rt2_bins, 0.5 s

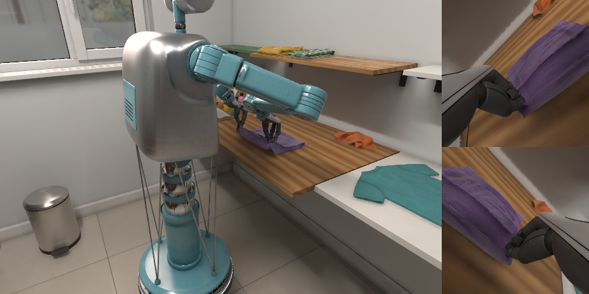R 398 -120 856, 1 0 -100, 100 0 1, 0, tips 16 41 124, 22 50 125, 4 46 124. L 395 113 856, 1 0 -100, -100 -1 -1, 0, tips 13 -44 123, 21 -49 125, 4 -47 125. Base. Camera -333 -988 1328, 44 80 -41, 87 -49 -2

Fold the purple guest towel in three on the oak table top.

0 160 127 148 128 141 127 255 128 128 128 128 128 128 128 128 128 158 128 148 128 141 128 255 128 128 128 128 128 128 128 128 128 128 128 128
